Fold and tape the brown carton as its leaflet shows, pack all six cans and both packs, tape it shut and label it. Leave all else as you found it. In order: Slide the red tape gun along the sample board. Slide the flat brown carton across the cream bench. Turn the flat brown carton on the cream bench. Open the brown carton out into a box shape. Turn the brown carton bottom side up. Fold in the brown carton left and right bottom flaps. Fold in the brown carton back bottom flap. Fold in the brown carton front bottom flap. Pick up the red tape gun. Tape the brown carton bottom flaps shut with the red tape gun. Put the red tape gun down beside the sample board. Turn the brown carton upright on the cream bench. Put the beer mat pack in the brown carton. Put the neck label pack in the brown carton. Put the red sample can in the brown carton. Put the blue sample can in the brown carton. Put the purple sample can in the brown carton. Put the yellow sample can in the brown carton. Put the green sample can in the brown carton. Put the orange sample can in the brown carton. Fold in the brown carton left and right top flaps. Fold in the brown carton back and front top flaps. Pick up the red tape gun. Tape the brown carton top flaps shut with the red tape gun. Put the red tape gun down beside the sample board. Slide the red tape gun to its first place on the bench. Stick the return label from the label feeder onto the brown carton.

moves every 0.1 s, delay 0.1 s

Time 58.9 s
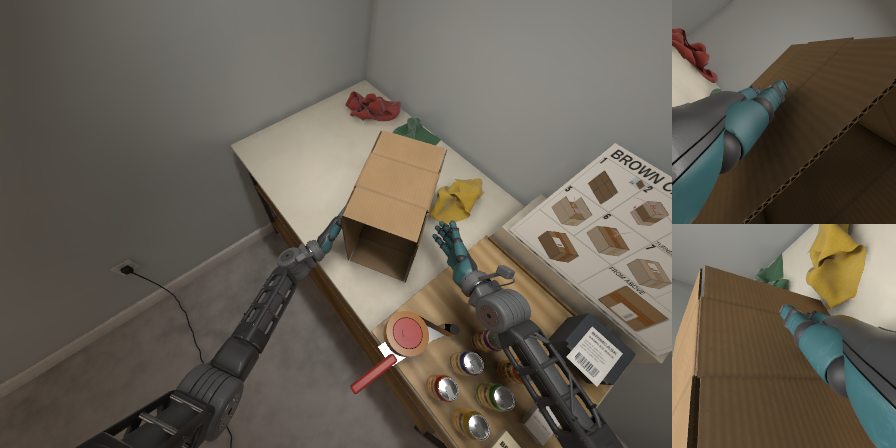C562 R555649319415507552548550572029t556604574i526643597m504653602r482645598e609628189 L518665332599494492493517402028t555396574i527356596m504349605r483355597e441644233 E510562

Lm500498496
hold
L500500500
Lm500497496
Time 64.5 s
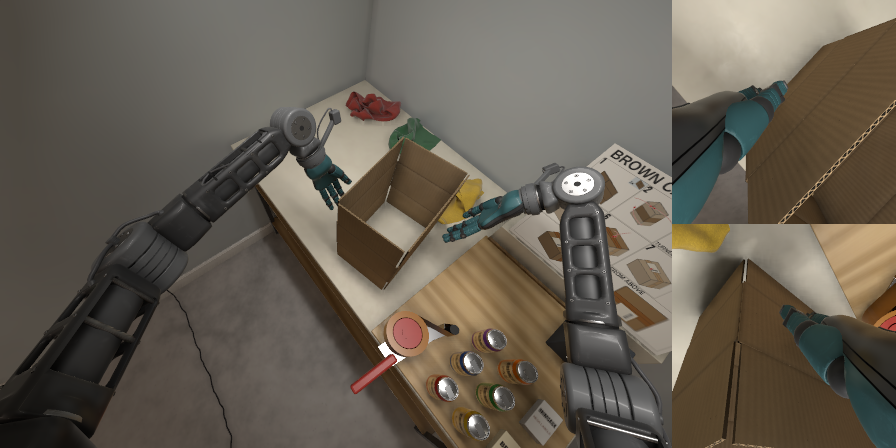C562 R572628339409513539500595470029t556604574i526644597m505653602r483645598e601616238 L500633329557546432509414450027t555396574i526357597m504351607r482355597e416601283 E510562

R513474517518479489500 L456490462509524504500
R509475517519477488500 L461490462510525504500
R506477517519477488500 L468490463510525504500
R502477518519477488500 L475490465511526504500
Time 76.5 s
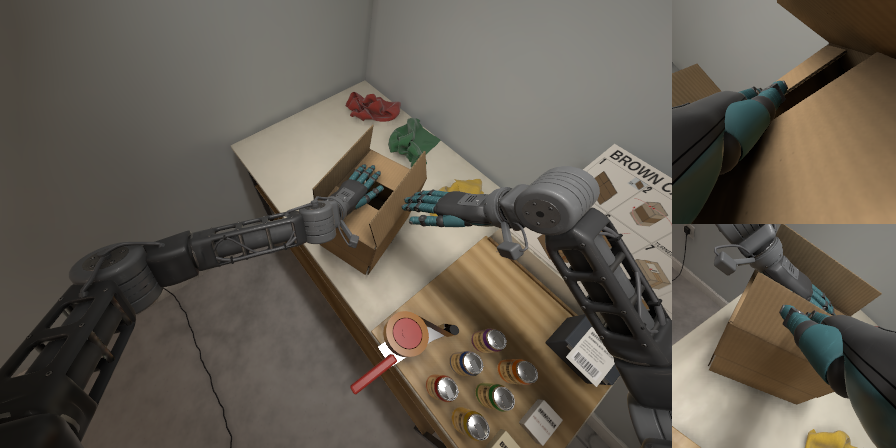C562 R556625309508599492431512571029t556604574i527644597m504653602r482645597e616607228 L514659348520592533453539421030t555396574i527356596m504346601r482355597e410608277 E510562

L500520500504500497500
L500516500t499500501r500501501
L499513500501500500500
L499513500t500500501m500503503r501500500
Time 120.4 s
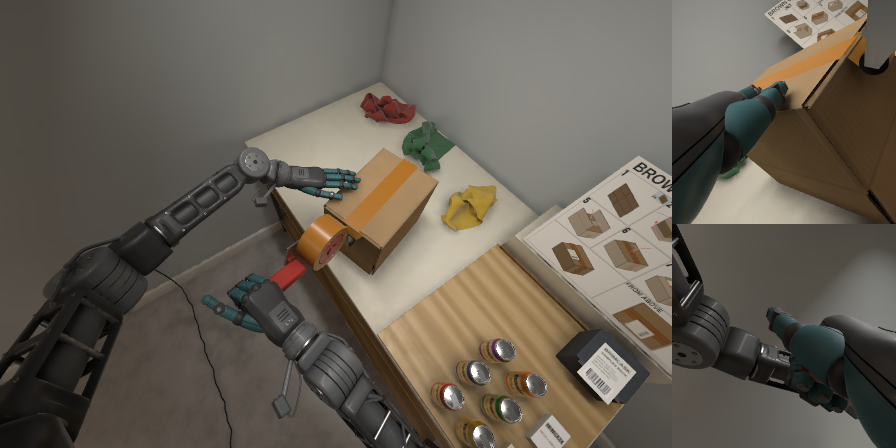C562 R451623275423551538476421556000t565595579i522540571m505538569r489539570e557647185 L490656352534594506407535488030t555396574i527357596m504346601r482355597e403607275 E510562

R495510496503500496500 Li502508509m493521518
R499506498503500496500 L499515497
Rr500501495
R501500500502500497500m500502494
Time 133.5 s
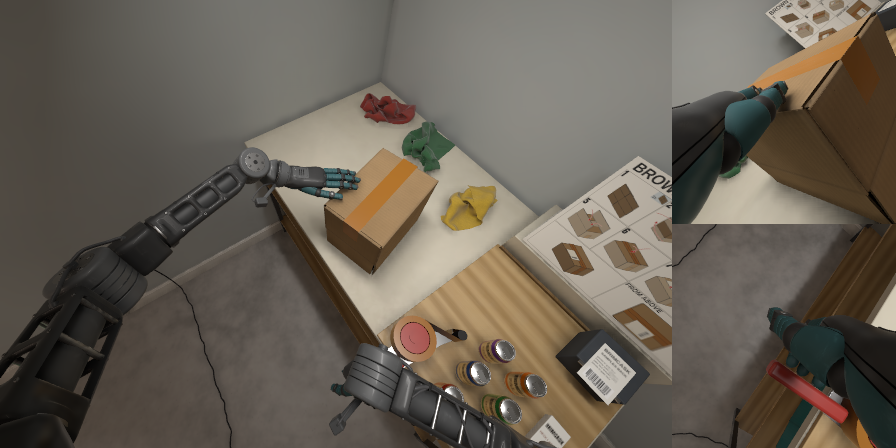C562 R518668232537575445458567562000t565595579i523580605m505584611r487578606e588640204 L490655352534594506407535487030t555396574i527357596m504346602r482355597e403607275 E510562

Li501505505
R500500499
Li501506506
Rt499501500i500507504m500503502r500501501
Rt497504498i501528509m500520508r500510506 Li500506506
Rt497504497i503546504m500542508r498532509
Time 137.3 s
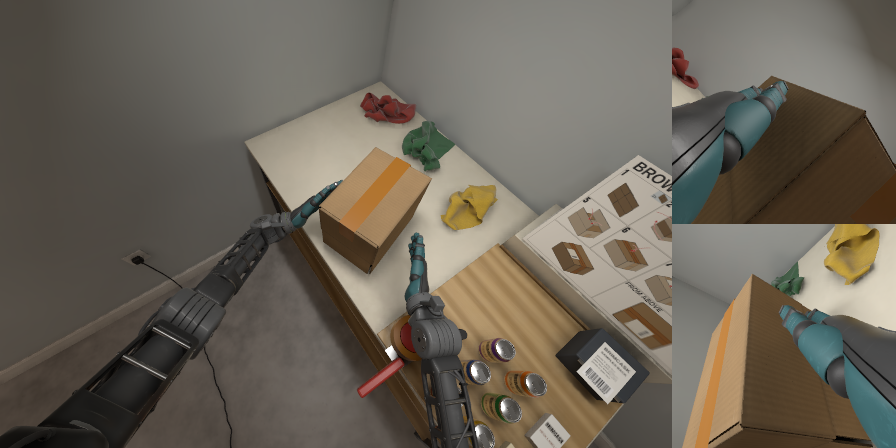C562 R532652314430509571569536563030t556603575i527643596m504653602r483645597e552646175 L500665342593492464467525409029t555396574i527357597m504347602r482355597e437624269 E510562

Le512489510
L499502499500500500500
hold
L500500500500500500500
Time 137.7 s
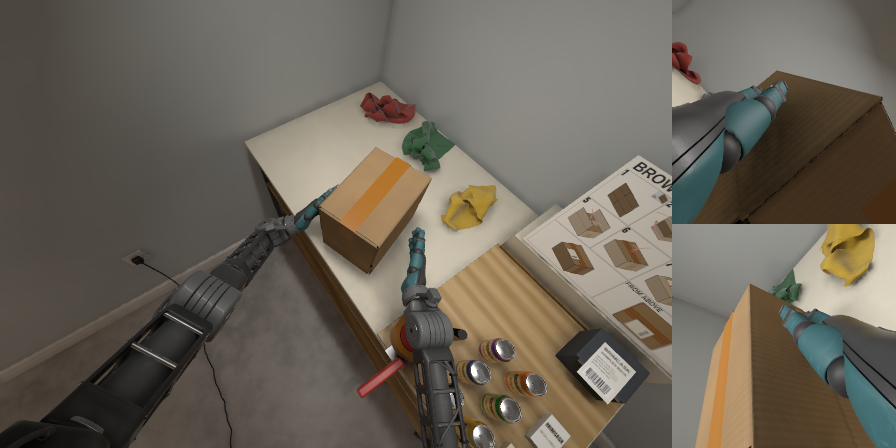C562 R533651317433505574570537561030t556603575i527643596m504653602r483645597e550646176 L501666342593491465468524408029t555396574i527357597m504347602r482355597e440621271 E510562

hold
hold
R500499501
hold
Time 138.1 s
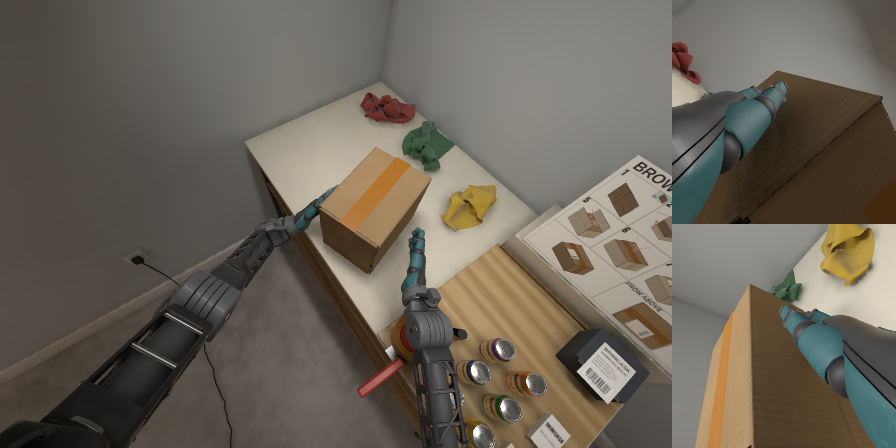C562 R533651317433505574570537561030t556603575i527643596m504653602r483645597e550646176 L501666342593491465468524409029t555396574i527357597m504347602r482355597e440621271 E510562

L500499501
hold
hold
hold
R495500504500499500500 L499502498500498500500e487516485
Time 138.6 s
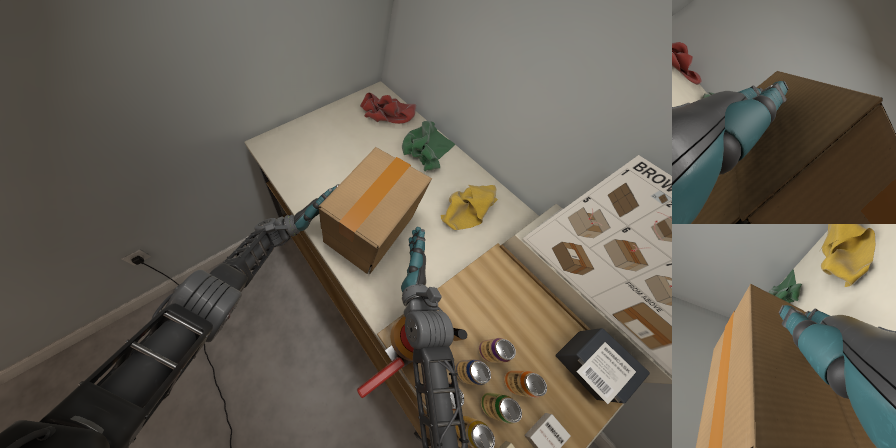C562 R533651317433505574570537561030t556603575i527643596m504653602r483645597e550646176 L501666343593491465468524409029t555396574i527357597m504347602r482355597e440621271 E510562

R489500508500497500500 L499502495500497500500e476529470
R485500510500496500500 L499502490500497500500e476530467
R486501510500497500500 L502499491500497500500e483521474
R488499510 L506499492e491513481
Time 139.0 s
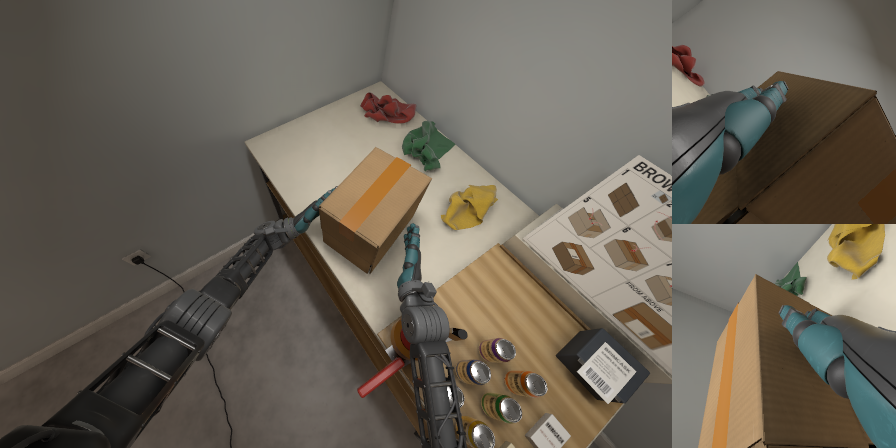C562 R528651320430505571568537564030t556603575i527643596m504653602r483645597e550647181 L501666340594491467470524408029t555396574i527357597m504347602r482355597e432631261 E510562

R489500508e497500509 L507500493e496508487
R491500506m500501499e501500507 L507500493e499505491
R494499505499499501500i500499501m500499501r499500500e504500507 L508498494499500500500m500501501e497505492
R496489504496499504500i499499502r499499501e508501509 L507488495496501503500i499501502r500501501
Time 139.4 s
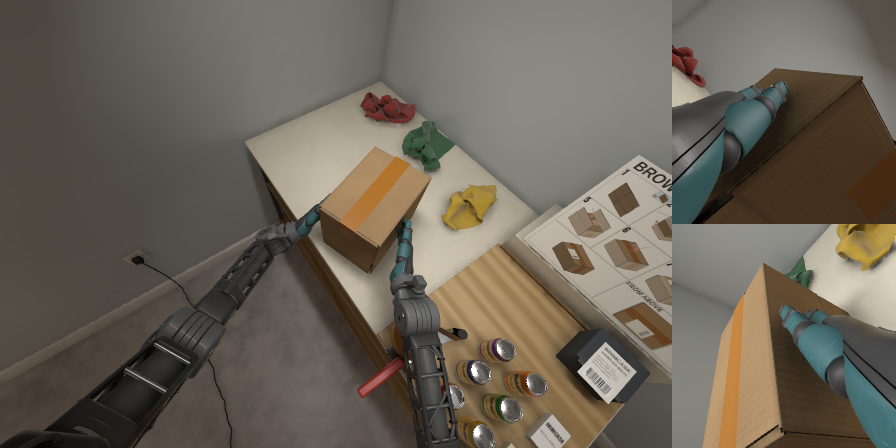C562 R525651323430506572568537563032t556603575i527645595m505657597r483647595e549647183 L503666338595491471473524407032t555396574i527355594m504343598r482353595e430635256 E510562

R500476504492499508500i499499502r499498502e517502513 L506475495492503507500
R503464506488500512500m499495506r500497503e525502522 L506462496488504511500i500503504m501504505r501503503
R506458507484500514500i500497503r500497503e530502531 L507455496484504513500i500502503m501505506r501504505
R508459508483500515500i500497504m500494507r500496504e534500538 L508454497483504514500m501506507r501505505
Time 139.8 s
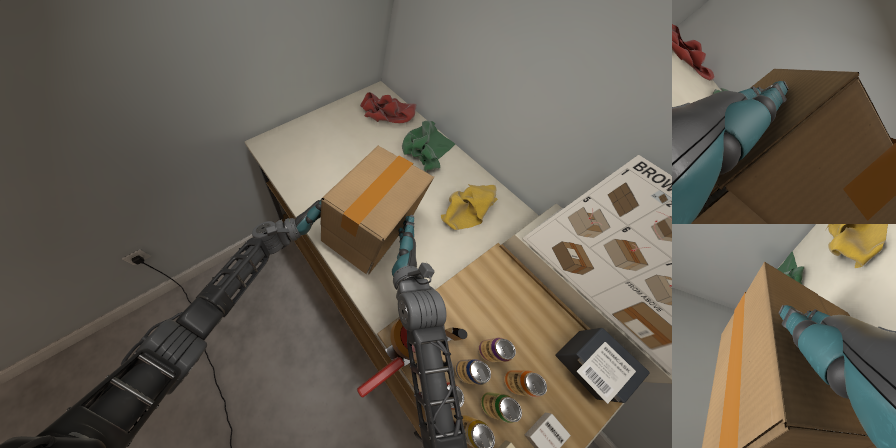C562 R527641325431508572565552555033t556603575i526646594m504657597r482647595e555647191 L504655338595498470471508405032t555396574i527354594m504343598r482353594e414635251 E510562

R508463508483500516500i500497504m501493508e536496542 L509458497482505514500i500502503m501506507
R509470509483500517500i500497504m501493508e537492542 L511463498482505514500i500503503m501507508r501505506
R510474510483500517500m501493508r500498503e537489542 L512468499482505515500i500504504m501507508r501504505
R511480510483500517500m501493508e536487538 L513474499482505515500i500503503m501508508r501505506
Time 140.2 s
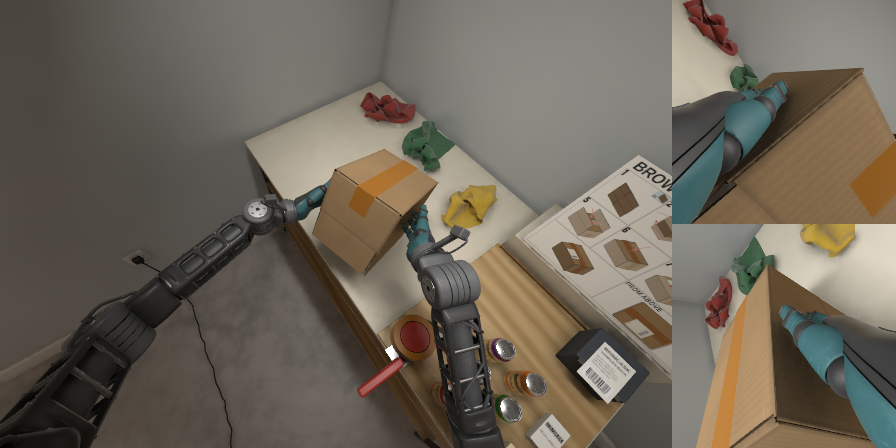C562 R532628327432513572553577536032t556603575i527645596m504656598r482645596e568645207 L507640337594508467470477407031t555396574i527355595m504344599r482353595e396618263 E510562

R512485510484500517500m501492509r500497504e527487534 L514477501482506515500i500504504m501508508r501505506
R513491510484500518500e517488528 L515482502482506515500m501508508r501505506
R513495511484500519500i500497503m501491510e511489524 L516485503482505515500
R513500511485500519500i500497503e511489520 L517490503482505516500i500503503m501508508
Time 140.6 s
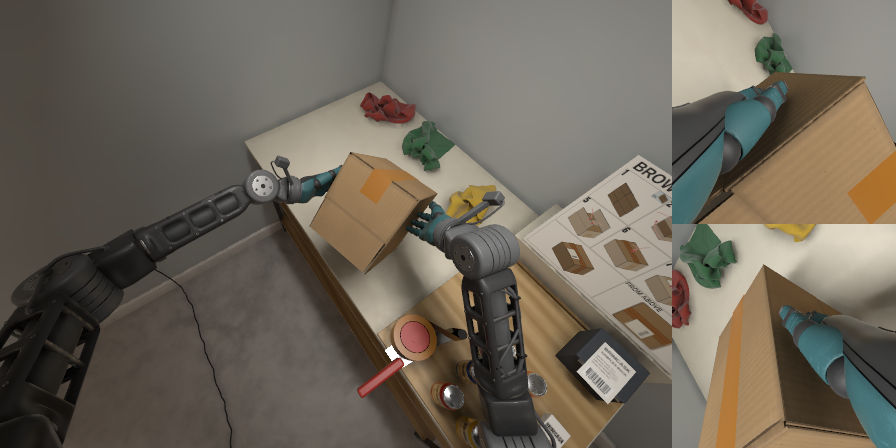C562 R539623331431516571533594510031t556603575i527644596m505655599r482645597e577640219 L511632339589521460476446419029t555396574i527357597m504346601r482355597e396600276 E510562

R513504511485501519500i500497503m500490510e506491517 L519494504482505516500m501508508
R514510511485501519500m500490510r500497503 L521499504482505516500m501508509r501505505
R514515511485501519500m500490510 L521504505481505515500i499502502
R514522511486502519500m500490510 L522510505481505515500
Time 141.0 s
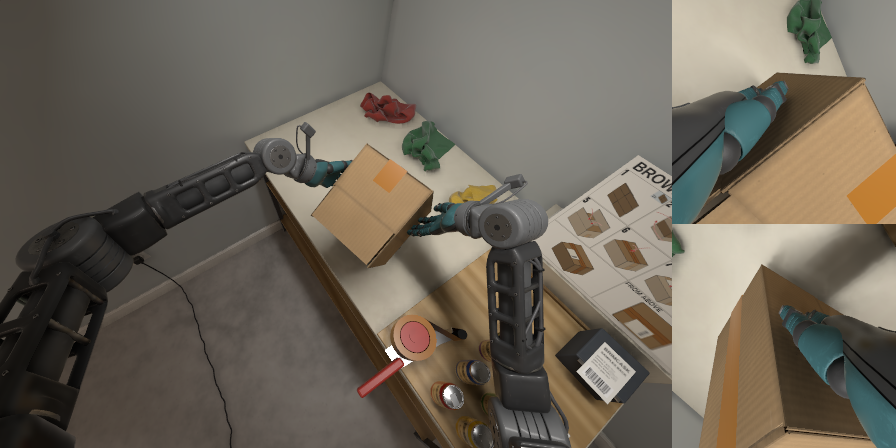C562 R545627334430517569513598489030t556603575i527643597m505654601r483644598e578637226 L516631342583529453488427433029t555396574i527358598m505347602r483356598e409591286 E510562

R514527510486502520500m500490511e500497507 L523515505482505515500i499501502m501506507
R512529509488502518500e505496504 L522518504484504514500
R510527508490503515500r499499502e507496502 L519518502486503511500
R506521506494502511500i499499502 L514515499490503507500m501506507
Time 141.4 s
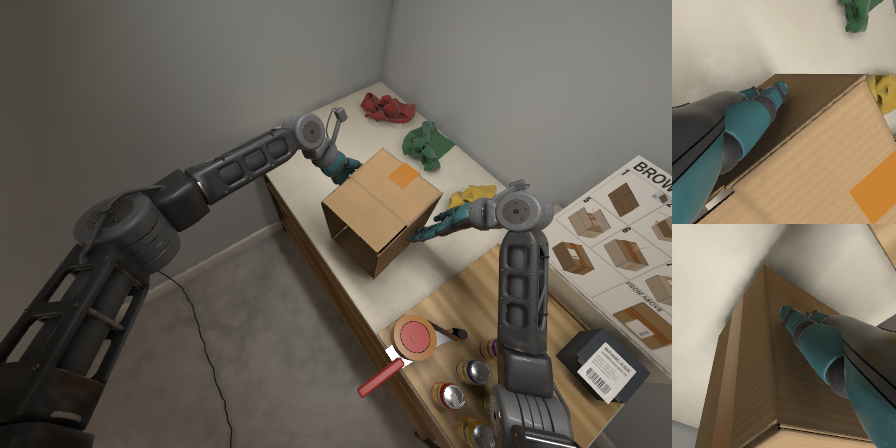C562 R551638337428517567492594468030t556603575i527643597m505654601r483644599e581635228 L522638345574535443503413452029t555396574i527357598m505346602r483355597e432587291 E510562

R501514504498502508500r499499501 L509511497494502503500i499501501m501506506r500504505
R498507503r500497503 L506506497496502500500m500505506
Ri499498502m500490510 Lm500506506
Ri500497503r501500500
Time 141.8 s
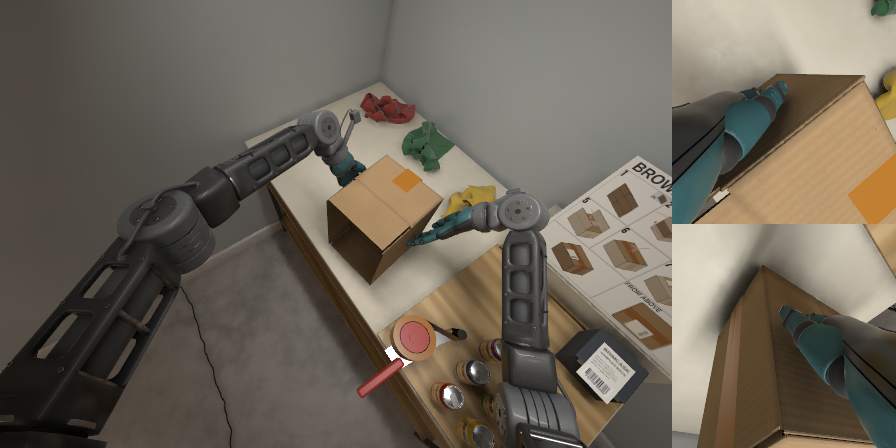C562 R553643338427516567486591462029t556603575i526643598m504653602r482643600e581634229 L524642346571536440508410456029t555396574i526357598m504346602r482356598e439587290 E510562

R495501503 Lm501506506
R496501503503501503500i501500500
R499500501503500503500m502492508r500501498 L500501497497499497500i500501500m501506506
R503500498503498503500r500502498 L495500500497497497500
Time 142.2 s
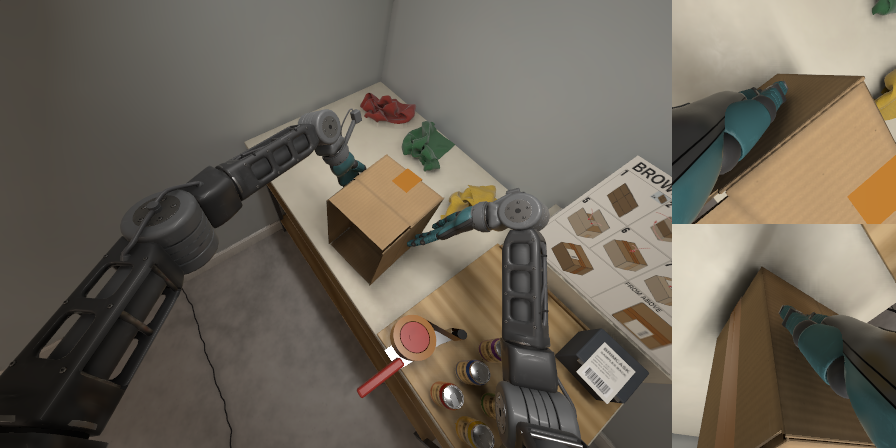C562 R553643338427517566486591461029t556603575i526642599m503652603r483643600e581634229 L524642346571536440509411456029t555396574i526357598m505347602r482356598e439587290 E510562

R506499494505497501500i501501498 L490501502499496496500i501500500m500506505r501503503
R507499491507496498500 L486502502503495494500i501498499m499504504r500502502
R502498486512497492500m500495504 L482506499509496489500m499503503r500499499
R495498482517498486500i500501499m499505495 L480509493515497484500m500497498r499497496
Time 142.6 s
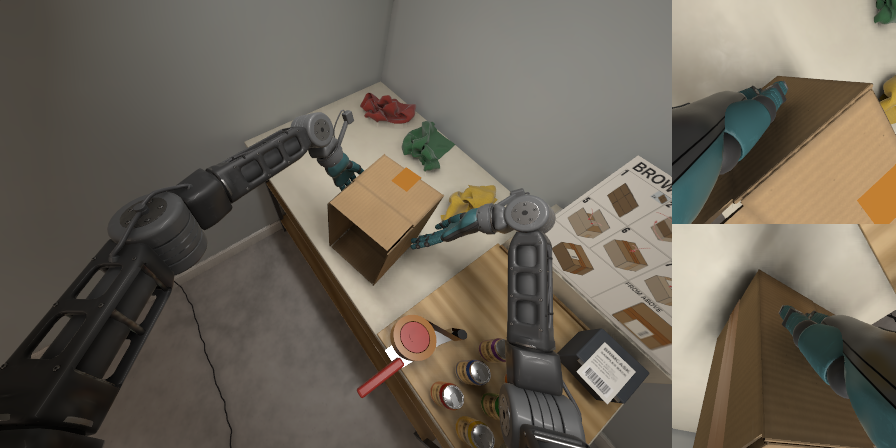C562 R556642335424514563492595469025t556603575i527643597m505644611r482645597e583635225 L519643347578533446504412452027t555396574i527356597m505353608r483359601e426590289 E510562

R487499478521499482500m499508492 L481513487520499480500m500495495r499497496
R484499477523499479500m499508492 L482513484523500478500m500495495e446530473
R483498477525500478500 L483514483524500477500m500497496e455534468
R483498478525500478500m500502498 L484515484524500477500
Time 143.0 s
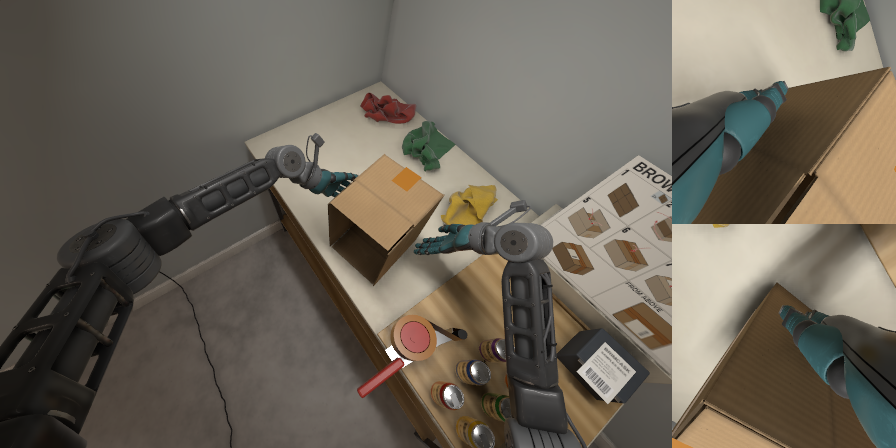C562 R551642327426515566517599496029t556603575i527643597m504652603r482645597e584641208 L513647343585526455485430430029t555396574i527356597m505348603r482356598e405602279 E510562

R483503479525500479500 L487519485524500477500
R484508481525500479500 L490522488524500477500
R483513483525500478500 L494525490524500477500
R483516484525500478500 L496527492524500477500
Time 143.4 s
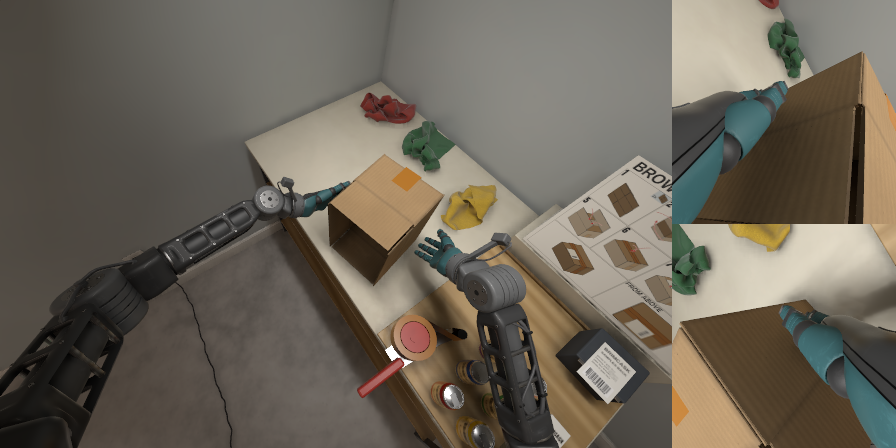C562 R543644318431512571549581533030t556603575i527643597m504654602r482645597e581643190 L508655337592511462466471410030t555396574i527356597m505347602r482356598e404623262 E510562

R483517485525501479500 L497529493524500477500
R485518485525501479500 L498528494524500478500
R486516487522500482500 L499525494521500480500
R488513490517500485500 L500519495517500483500
